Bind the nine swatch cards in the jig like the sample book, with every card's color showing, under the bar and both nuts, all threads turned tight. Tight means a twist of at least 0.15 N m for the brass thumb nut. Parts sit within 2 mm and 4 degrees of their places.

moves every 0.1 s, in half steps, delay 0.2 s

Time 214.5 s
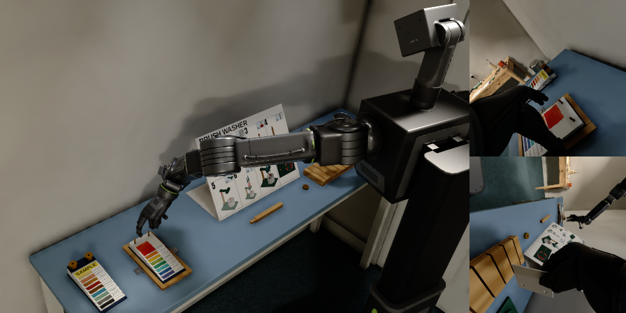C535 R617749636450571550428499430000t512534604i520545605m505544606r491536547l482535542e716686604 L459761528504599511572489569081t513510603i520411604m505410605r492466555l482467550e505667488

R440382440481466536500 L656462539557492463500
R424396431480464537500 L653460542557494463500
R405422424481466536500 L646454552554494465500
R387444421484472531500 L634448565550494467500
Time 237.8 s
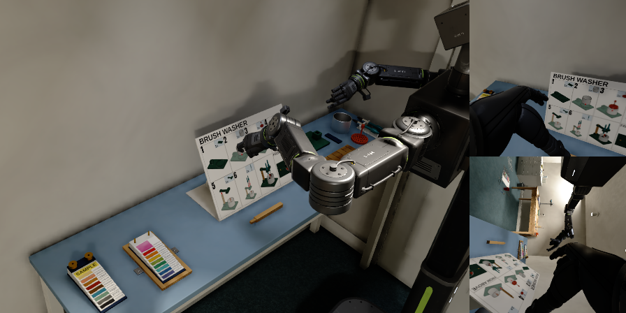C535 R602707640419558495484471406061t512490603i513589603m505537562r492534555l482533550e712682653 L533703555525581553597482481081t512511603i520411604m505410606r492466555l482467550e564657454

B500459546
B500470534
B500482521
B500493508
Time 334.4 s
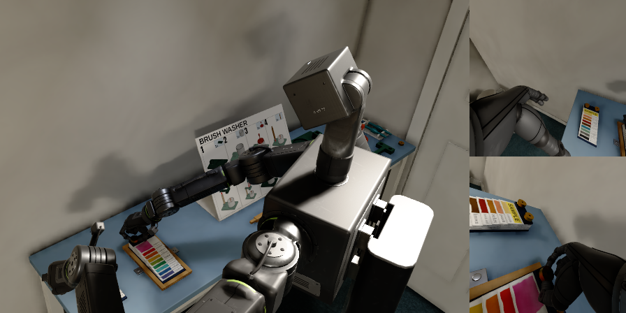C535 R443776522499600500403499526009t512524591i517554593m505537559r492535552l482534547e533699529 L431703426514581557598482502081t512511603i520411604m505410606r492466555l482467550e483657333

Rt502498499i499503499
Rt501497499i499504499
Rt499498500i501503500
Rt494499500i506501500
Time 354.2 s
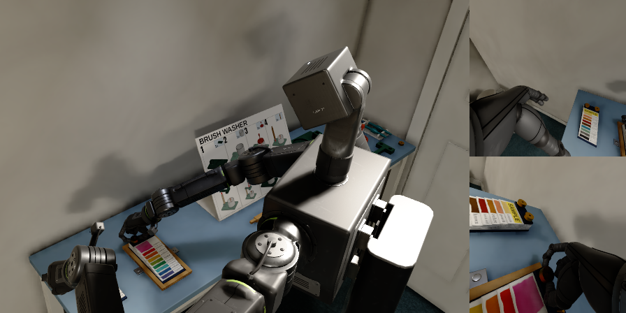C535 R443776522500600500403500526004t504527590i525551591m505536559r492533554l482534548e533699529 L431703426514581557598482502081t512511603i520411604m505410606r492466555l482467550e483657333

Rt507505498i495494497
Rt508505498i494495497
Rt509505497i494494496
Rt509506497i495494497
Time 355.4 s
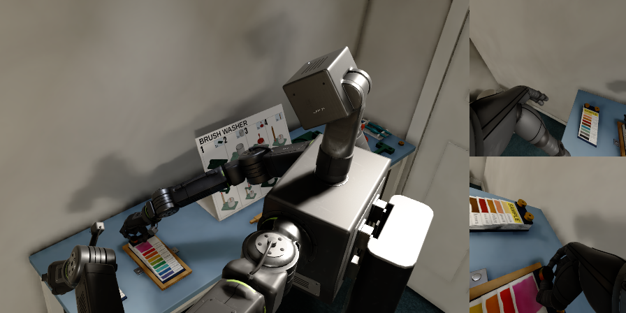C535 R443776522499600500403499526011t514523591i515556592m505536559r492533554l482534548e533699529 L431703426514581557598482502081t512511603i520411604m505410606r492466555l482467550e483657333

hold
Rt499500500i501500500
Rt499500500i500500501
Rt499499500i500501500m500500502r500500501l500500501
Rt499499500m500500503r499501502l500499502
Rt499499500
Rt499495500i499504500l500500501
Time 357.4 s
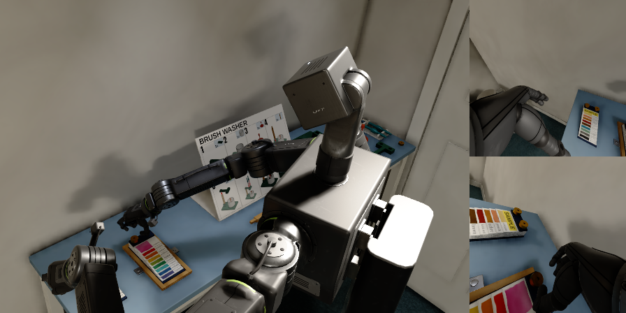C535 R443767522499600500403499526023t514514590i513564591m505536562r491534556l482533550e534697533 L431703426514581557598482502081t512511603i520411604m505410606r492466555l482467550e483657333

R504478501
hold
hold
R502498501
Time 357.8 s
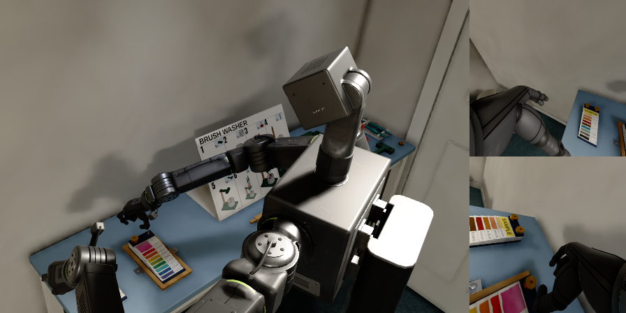C535 R443761522499600500403499526023t514514590i513564591m505536562r491534556l482533550e535694536 L431703426514581557598482502081t512511603i520411604m505410606r492466555l482467550e483657333

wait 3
R506486502
R510468507
R516436515e514466535
R523406522
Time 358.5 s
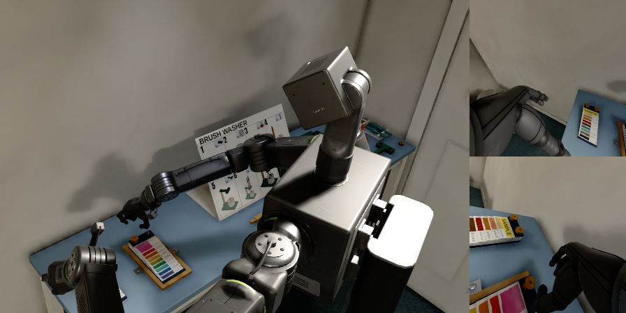C535 R443761522499600500403500526023t514514590i513564591m505536562r491534556l482533550e535694536 L431703426514581557598482502081t512511603i520411604m505410606r492466555l482467550e483657333

R528378529
R533362532
R533360532
R531372528e526436542
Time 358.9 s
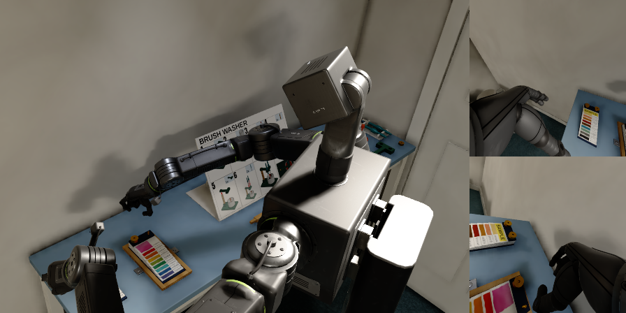C535 R446747525499600500404499526023t514514590i513564591m505536562r491534556l482533550e539687544 L431703426514581557598482502081t512511603i520411604m505410606r492466555l482467550e483657333

R524400521
R518430516
R511462508
hold
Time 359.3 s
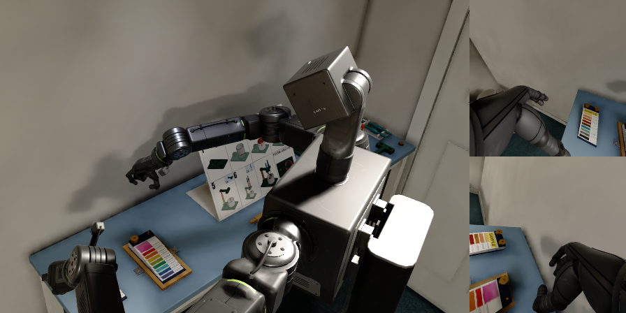C535 R450726530499600500404499526023t514514590i513564591m505536562r491534556l482533550e544677551 L431703426514581557598482502081t512511603i520411604m505410606r492466555l482467550e483657333

hold
hold
hold
B500498499
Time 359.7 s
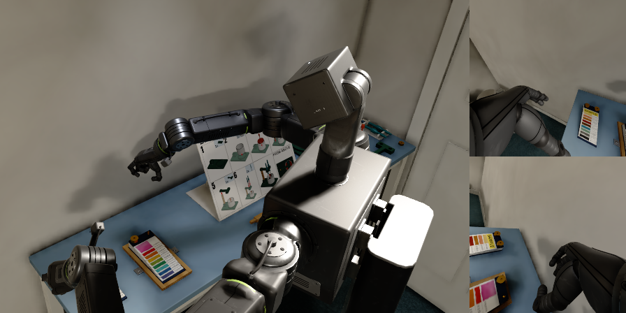C535 R451721531499600500403499526023t514514590i513564591m505536562r491534556l482533550e545675553 L431703426514581557598482502081t512511603i520411604m505410606r492466555l482467550e483657333

B499493497
B498486493
B497478489
B496470485
B495462482
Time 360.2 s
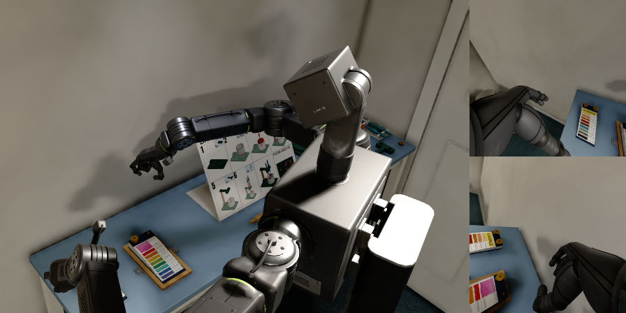C535 R453721534500600500404500527023t514514590i513564591m505536562r491534556l482533550e548675555 L432704428514581557598482501081t512511603i520411604m505410606r492466555l482467550e483657336

B494456479
B493450476
B492445472
B491441470
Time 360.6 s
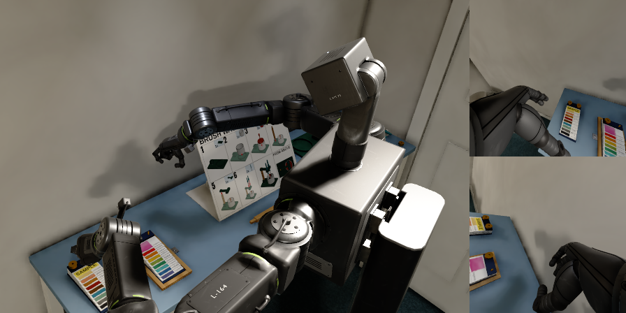C535 R469721553500600500405500532023t514514590i513564591m505536562r491534556l482533550e565675568 L442703448517581556598482496081t512511603i520411604m505410606r492466555l482467550e488657353

B491437468
B490433467
B489430466
R504498501 B489429465
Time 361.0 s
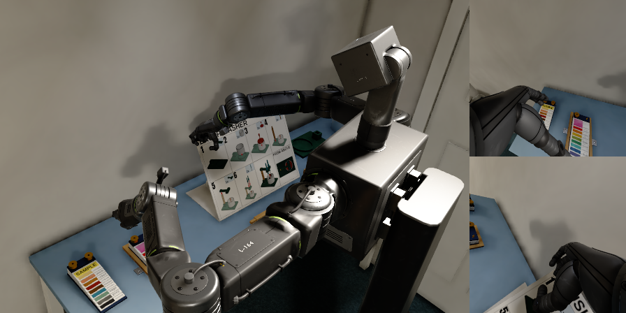C535 R496721580500600500408500540023t514514590i513564591m505536562r491534556l482533550e592675587 L460703479522581554598482487081t512511603i520411604m505410606r492466555l482467550e497657380

B489428464
B489428464
B489429465
B490431466
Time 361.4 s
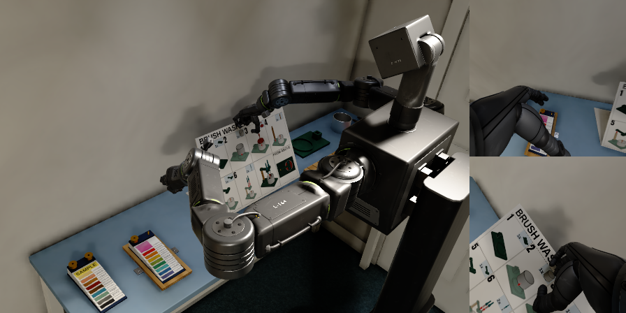C535 R532721611499600500413499549023t514514590i513564591m505536562r491534556l482533550e628675607 L486703513527581552596482477081t512511603i520411604m505410606r492466555l482467550e512657411

B490433467
B490437469
B491441471
B492446473
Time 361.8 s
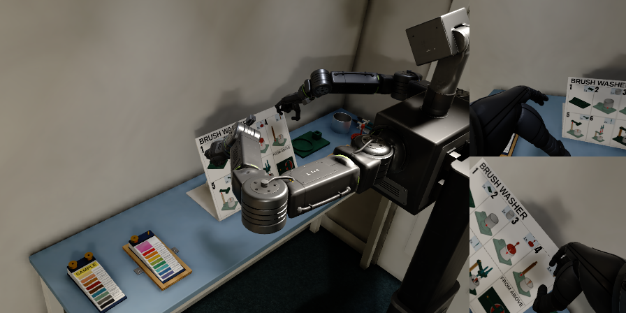C535 R569721637499600500419499558023t514514590i513564591m505536562r491534556l482533550e665675623 L514703544533581549593482467081t512511603i520411604m505410606r492466555l482467550e530657440

B493451476
B494458479
B496465482
B497472485
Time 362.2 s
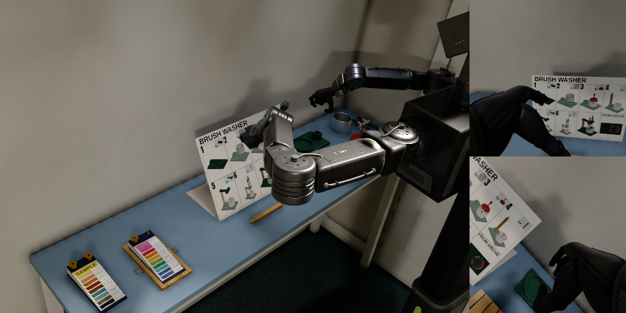C535 R602721654499600500424499564023t514514590i513564591m505536562r491534556l482533550e695675633 L539703567536581546590482460081t512511603i520411604m505410606r492466555l482467550e546657461

B497478490
B498486494
hold
hold
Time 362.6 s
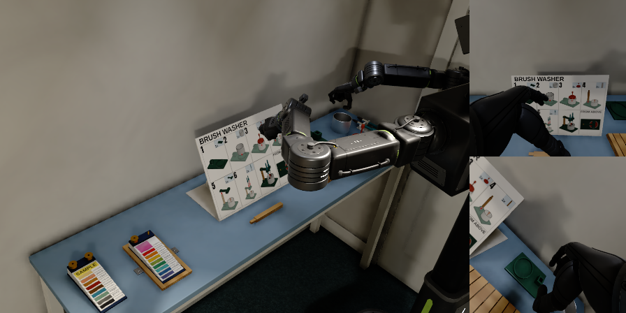C535 R619721663499600500426499568023t514514590i513564591m505536562r491534556l482533550e712675638 L552703579538581544588482456081t512511603i520411604m505410606r492466555l482467550e555657472

hold
hold
hold
hold
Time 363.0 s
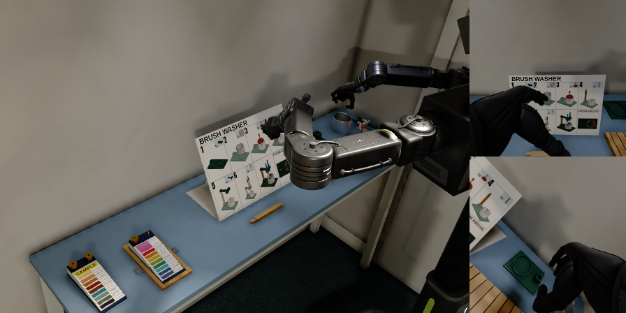C535 R620721663500600500427499568023t514514590i513564591m505536562r491534556l482533550e714675638 L553703579539581544588482456081t512511603i520411604m505410606r492466555l482467550e556657473

hold
hold
hold
R512502504
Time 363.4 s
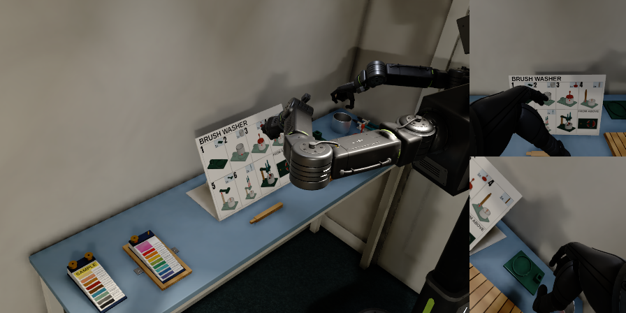C535 R621721663499600500427499568023t514514590i513564591m505536562r491534556l482533550e714675638 L553703579539581544588482456081t512511603i520411604m505410606r492466555l482467550e556657473

R530508513500502500500
R559518524500506500500
R587528537500508500500
R611536548500510500500
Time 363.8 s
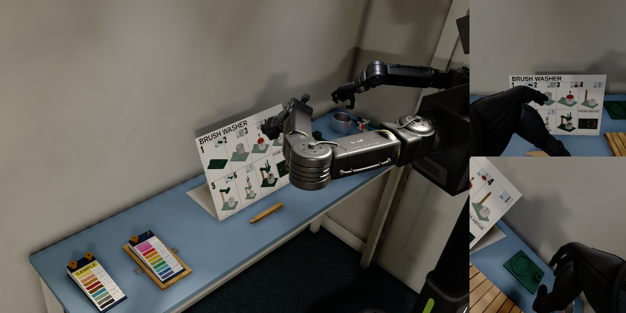C535 R622722664500600500427500568023t514514590i513564591m505536562r491534556l482533550e715675638 L553703579539581544588482456081t512511603i520411604m505410606r492466555l482467550e556657473

R630542557500512500500
R639546564500514500500e596496479
R642548564500514500500e590492477
R644548565500514500500
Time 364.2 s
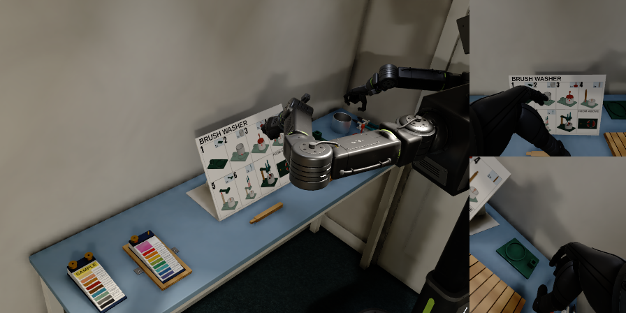C535 R638727672500600500431500572023t514514590i513564591m505536562r491534556l482533550e728676636 L553703579539581544588482456081t512511603i520411604m505410606r492466555l482467550e556657473

R642548564500514500500
R641552562500518500500
R637558557500522500500
R632570551501528498500
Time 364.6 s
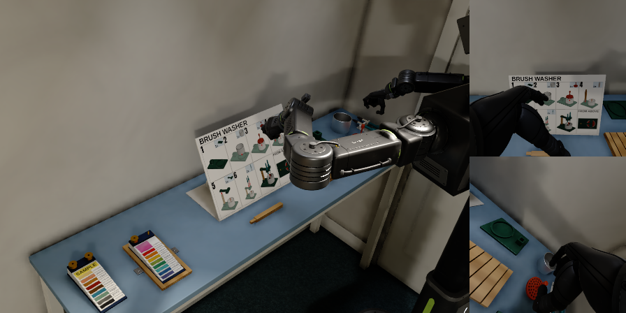C535 R659735682499600500436499577023t514514590i513564591m505536562r491534556l482533550e743675632 L554703579539581544588482456081t512511603i520411604m505410606r492466555l482467550e556657473

R625582546501534498500
R619592541501540498500
R612600536500542500500
R600600530500542500500e488536493
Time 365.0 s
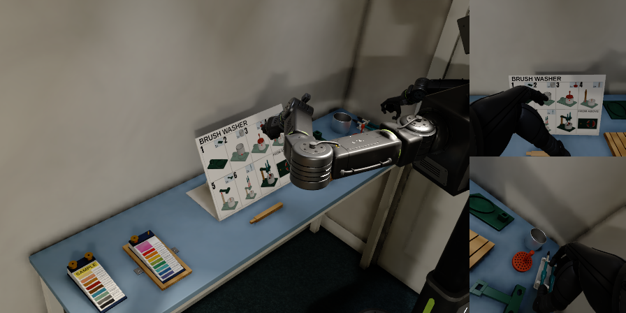C535 R684747693499600500449500586023t514514590i513564591m505536562r491534556l482533550e751677628 L554703579539581544588482456081t512511603i520411604m505410606r492466555l482467550e556657473

R584596525501536498500
R560584517501526498500
R540572510501518498500
R519552504
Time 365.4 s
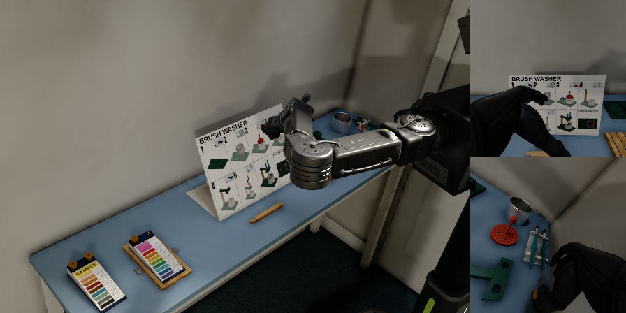C535 R702764699499600500470500596023t514514590i513564591m505536562r491534556l482533550e750682626 L554703579539581544588482456081t512511603i520411604m505410606r492466555l482467550e556656473

R507532500
R501516498
hold
hold
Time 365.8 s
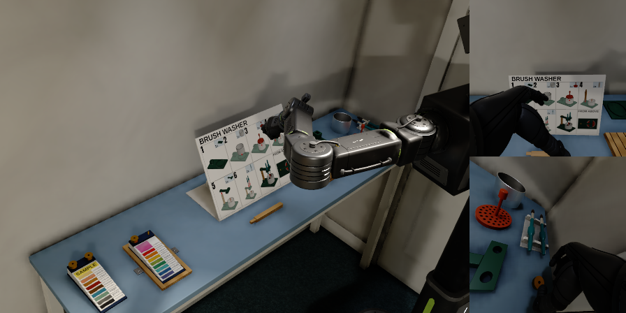C535 R707774700500600500478500598023t514514590i513564591m505536562r491534556l482533550e746688626 L554703579539581544588482456081t512511603i520411604m505410606r492466555l482467550e556656473

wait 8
R500500497
hold
hold
hold
R503502502
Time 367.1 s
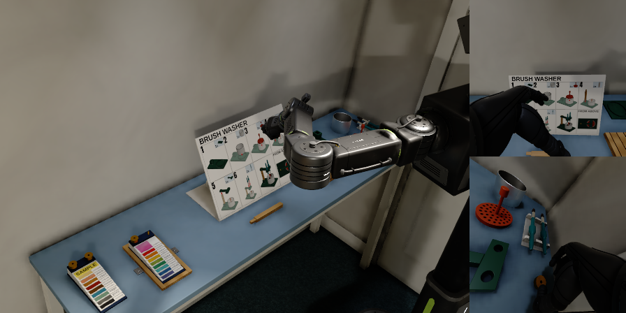C535 R707775700500600500478500598023t514514590i513564591m505536562r491534556l482533550e746688625 L554703579539581544588482456081t512511603i520411604m505410606r492466555l482467550e556656473

R506508505
R512518507
R514528508
R514534508
R509538504
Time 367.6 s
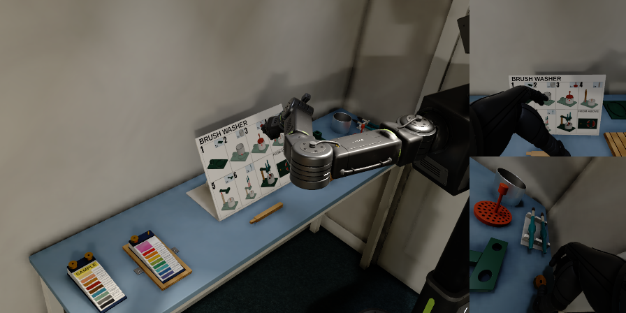C535 R707777701500600500478500598023t514514590i513564591m505536562r491534556l482533550e744689626 L554703579539581544588482456081t512511603i520411604m505410606r492466555l482467550e556656473

R506536502
R503532500
R501522498
R501514498
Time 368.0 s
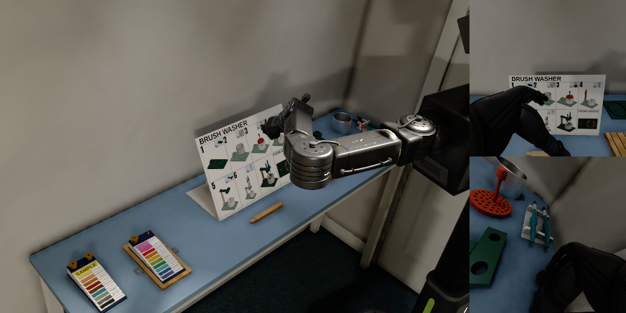C535 R709783702500600500478500598023t514514590i513564591m505536562r491534556l482533550e739693626 L554703579539581544588482456081t512511603i520411604m505410606r492466555l482467550e556656473

hold
hold
hold
hold
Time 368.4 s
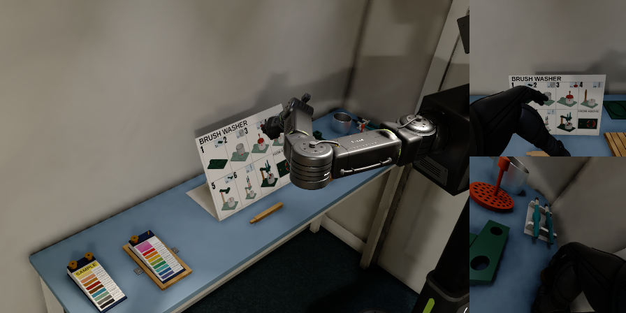C535 R709786702500600500478500598023t514514590i513564591m505536562r491534556l482533550e736695626 L554703579539581544588482456081t512511603i520411604m505410606r492466555l482467550e556656473

Rt500505500i500495500
hold
Ri501495500
Ri501495500
Rt501502500i501495500
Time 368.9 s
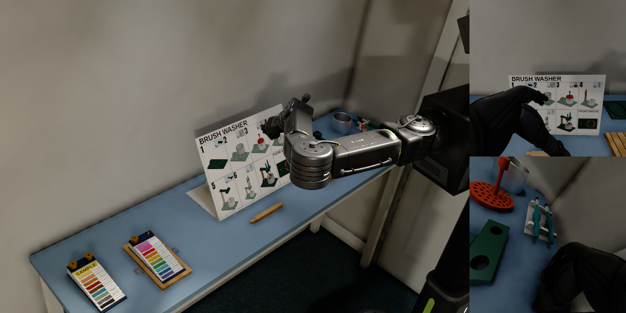C535 R709786702500600500478500598017t514518590i514560592m505536562r491534556l482533550e736695626 L554703579539581544588482456081t512511603i520411604m505410606r492466555l482467550e556656473

Ri501495500
Rt500503500i500495500
Rt500504500i499499500
Rt500501499i500498499
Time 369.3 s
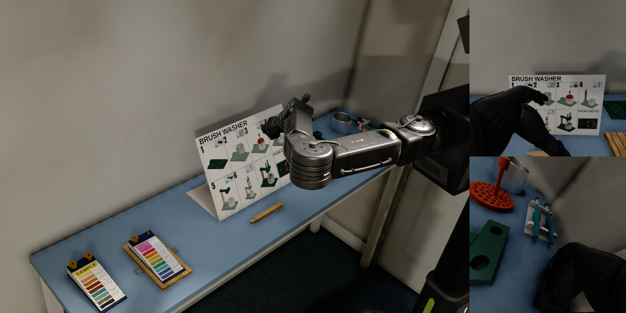C535 R709786702500600500478500598012t514520591i515555592m505536562r491534556l482533550e736695626 L554703579539581544588482456081t512511603i520411604m505410606r492466555l482467550e556656473

Rt500503498i501496497m500500498r500500498l501500498
Rt500504498i501494497m500500497
Rr500500497
Rt500505499i501493498m500500497l501500498
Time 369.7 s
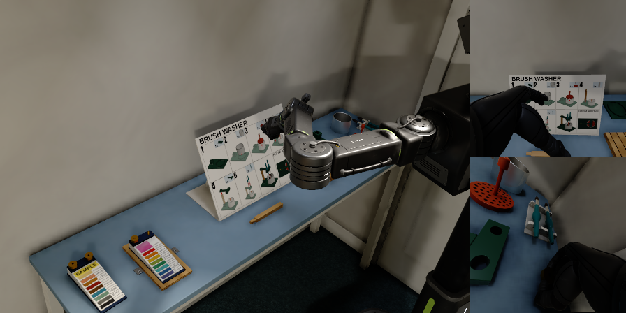C535 R709786702500600500478500598010t514522590i515554591m505536561r491534555l482533549e736695626 L554703579539581544588482456081t512511603i520411604m505410606r492466555l482467550e556656473

Rm500500497r500500498
Rr500500498l500500498
Rm500500497r500500498l500500498
hold
